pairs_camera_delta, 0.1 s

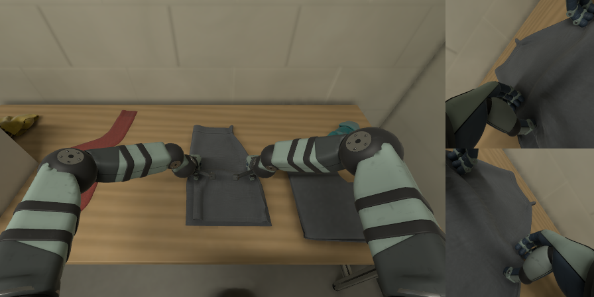R 106 95 814, 1 65 76, -6 -75 65, 37, tips 12 14 104, 18 64 105, 3 63 105, -11 63 102. L -98 93 815, 1 65 76, -4 76 -65, 38, tips 13 -13 104, 18 -64 105, 4 -63 105, -11 -63 102. Base. Head 0 49. Camera 690, 0 -66 -75

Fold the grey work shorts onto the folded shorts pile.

R: position x=+1 y=+4 z=+3 rotation rx=-0.4 ry=+0.1 rz=-0.1 grip=-23 thumb thumb_x=+2 thumb_y=+23 thumb_z=-6 index index_x=+0 index_y=-12 index_z=-2 middle middle_x=+0 middle_y=-6 middle_z=-2 ring ring_x=+0 ring_y=-5 ring_z=+0 | L: position x=+0 y=+3 z=+2 rotation rx=-0.2 ry=+0.0 rz=+0.1 grip=-24 thumb thumb_x=+2 thumb_y=-24 thumb_z=-5 index index_x=+0 index_y=+12 index_z=-2 middle middle_x=+0 middle_y=+6 middle_z=-1 ring ring_x=+0 ring_y=+5 ring_z=+0 | base forward=+0 left=+0 turn_left=+0.0
